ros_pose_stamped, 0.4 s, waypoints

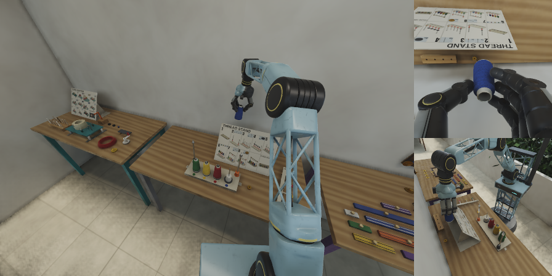R 922 -2 372, 16 1 -99, 38 92 7, 37, tips 0 -29 176, 30 21 177, 0 31 179, -30 20 177. Base. Camera 25 206 828, 77 3 -64, 3 -100 0
pose: {position: {x: 0.9215, y: -0.0018, z: 0.3717}, orientation: {x: 0.195, y: 0.978, z: 0.020, w: 0.077}}
gripper: {position: 0.0369}
thumb: {thumb_x: 0.0000, thumb_y: -0.0290, thumb_z: 0.1762}
index: {index_x: 0.0303, index_y: 0.0211, index_z: 0.1772}
middle: {middle_x: 0.0000, middle_y: 0.0313, middle_z: 0.1792}
ring: {ring_x: -0.0303, ring_y: 0.0205, ring_z: 0.1766}
base: {forward: 0.0000, left: 0.0000, turn_left: 0.000}

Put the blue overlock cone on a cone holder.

pose: {position: {x: 0.8327, y: 0.0199, z: 0.3392}, orientation: {x: 0.344, y: 0.936, z: -0.002, w: 0.075}}
gripper: {position: 0.0218}
thumb: {thumb_x: 0.0000, thumb_y: -0.0215, thumb_z: 0.1743}
index: {index_x: 0.0303, index_y: 0.0218, index_z: 0.1774}
middle: {middle_x: 0.0000, middle_y: 0.0180, middle_z: 0.1760}
ring: {ring_x: -0.0303, ring_y: 0.0209, ring_z: 0.1773}
